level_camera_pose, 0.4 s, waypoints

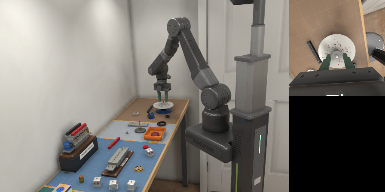R 84 605 1749, 0 100 0, 85 0 -52, 41. Camera 688, -2 31 95, 100 7 0
R521651687500600500585500448041

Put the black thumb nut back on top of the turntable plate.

R522646678500600500588500453041
